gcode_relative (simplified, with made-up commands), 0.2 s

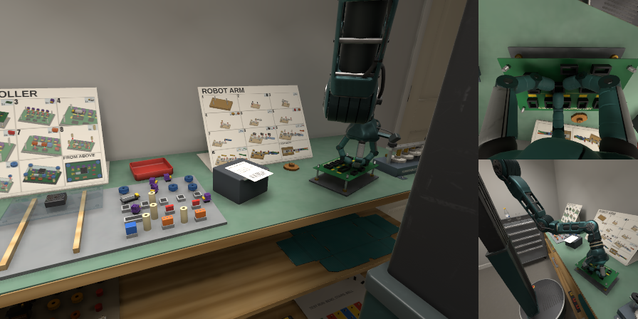R 356 -394 52, 4 1 -100, 27 96 2, 17, tips 0 -16 135, 15 9 136, -15 9 137. Base. Camera -167 290 365, 83 -43 -36, -45 -89 3

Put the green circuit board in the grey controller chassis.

G91 G1 X0.0 Y-0.1 Z-4.3 A0.0 B0.0 C0.0 S2.7
